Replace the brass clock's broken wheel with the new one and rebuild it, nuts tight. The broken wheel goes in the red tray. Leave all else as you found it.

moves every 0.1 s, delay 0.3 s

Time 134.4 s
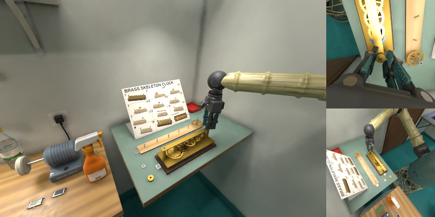C527 R560592390500600501490499599023e653527313

R500499500500448500500
R500499500500448500500e502509503
R500500500500448500500
R500500500500448500510
R500500500500462500500
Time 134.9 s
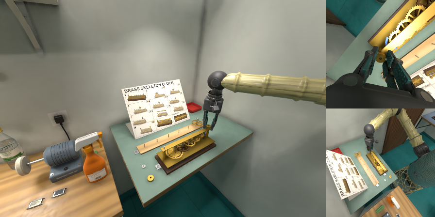C527 R560592390500600500408499539023e654532315

R500500500500482500500e501505502
hold
hold
R499499499500514500500
R499499499500535500500
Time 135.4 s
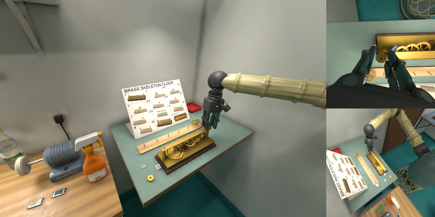C527 R560592390500600500403500475033e655536316

R499500500500548500500
R499499500500552500500e497492498
R499499499500552500500
R500500499500552500500
R499499500500551500500e497491498
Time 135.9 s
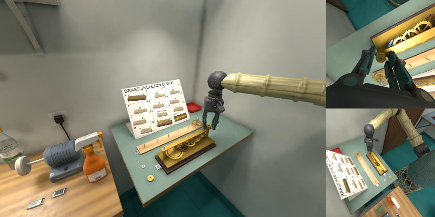C527 R560592390499600500402499518033e655534316

R499499500500552500500
R500499500500552500500
R500500499500552500500e496490497
R499499499500552500500
R499500500500552500500e495488497
